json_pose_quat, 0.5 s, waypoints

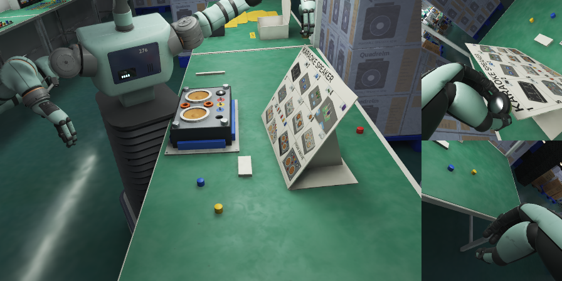R 465 -295 183, 0 0 -100, 91 42 0, 17, tips 13 24 105, 18 54 106, 3 54 106. L 472 495 313, 1 1 -100, -88 48 0, 32, tips 13 -15 105, 18 -59 105, 3 -59 106. Base. Camera 1296 -245 612, -77 34 -54, 45 89 -9
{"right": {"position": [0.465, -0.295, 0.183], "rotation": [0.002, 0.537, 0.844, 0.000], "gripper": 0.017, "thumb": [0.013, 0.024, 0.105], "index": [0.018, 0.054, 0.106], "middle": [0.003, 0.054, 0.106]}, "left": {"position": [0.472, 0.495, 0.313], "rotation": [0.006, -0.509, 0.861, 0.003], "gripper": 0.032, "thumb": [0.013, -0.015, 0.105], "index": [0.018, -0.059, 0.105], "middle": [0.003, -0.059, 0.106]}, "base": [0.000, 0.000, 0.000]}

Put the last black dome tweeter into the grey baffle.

{"right": {"gripper": 0.018}, "left": {"position": [0.396, 0.322, 0.325], "rotation": [-0.003, -0.411, 0.912, 0.000], "gripper": 0.017, "thumb": [0.014, -0.028, 0.103], "index": [0.017, -0.051, 0.103], "middle": [0.003, -0.054, 0.104]}, "base": [0.000, 0.000, -0.001]}
